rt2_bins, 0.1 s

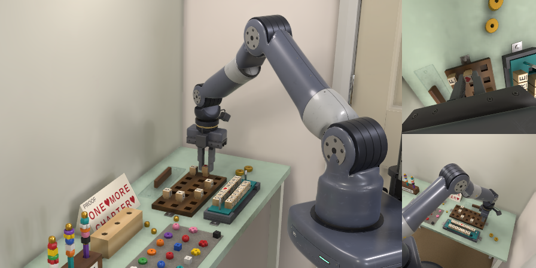R 147 -566 46, 0 0 -100, -67 75 0, 19. Base. Camera 940 1095 836, -40 -85 -35, -91 42 2

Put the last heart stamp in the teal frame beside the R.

0 127 130 138 128 128 128 255 128 128 128
